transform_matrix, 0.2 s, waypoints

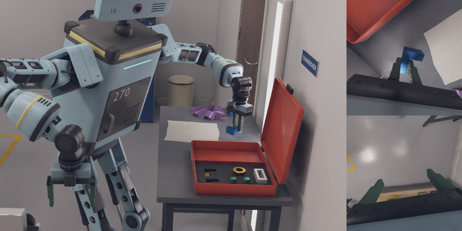R 275 -502 117, -1 -1 -100, 78 62 -1, 110. L 378 446 76, 0 0 -100, -97 23 -1, 17. Base. Camera 1173 -1378 887, -50 79 -36, 84 54 4
right matrix: -0.623 0.782 -0.006 0.275 0.782 0.623 -0.006 -0.502 -0.001 -0.008 -1.000 0.117; gripper: 0.110
left matrix: -0.233 -0.972 0.004 0.378 -0.972 0.233 -0.003 0.446 0.002 -0.005 -1.000 0.076; gripper: 0.017
base: 0.000 0.000 0.000

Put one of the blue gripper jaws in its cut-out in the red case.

right matrix: -0.629 0.778 -0.004 0.275 0.778 0.629 -0.007 -0.502 -0.003 -0.008 -1.000 0.117
left matrix: -0.383 -0.924 0.004 0.382 -0.924 0.383 -0.004 0.419 0.002 -0.005 -1.000 0.103; gripper: 0.000
